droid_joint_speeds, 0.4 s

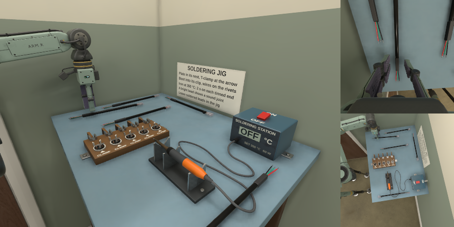R joints -103 103 79 103 -106 -98 7, 539 368 44, 0 0 -100, -17 -99 0, 36. Torso joints 524. Base. Camera 325 -343 283, 62 68 -38, 74 -68 0

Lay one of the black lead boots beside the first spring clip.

[0.00, -0.05, 0.05, 0.03, 0.06, 0.04, -0.06, 0.70, 0.000, 0.000, 0.000, 0.000]
